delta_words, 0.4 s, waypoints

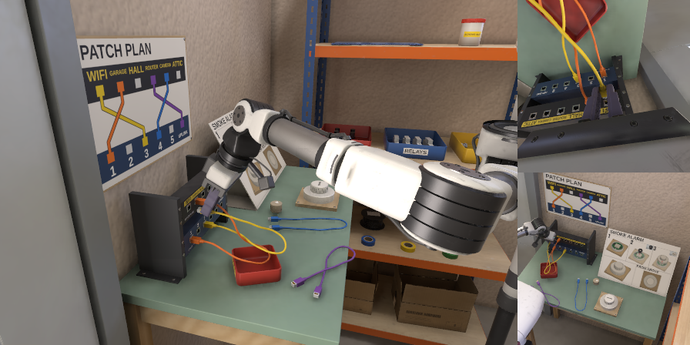R -106 343 669, -43 89 13, -28 1 -96, 13. Camera 1407, 0 37 93, 100 0 0

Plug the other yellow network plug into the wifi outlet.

R left 12 up 1 away 4 close 12
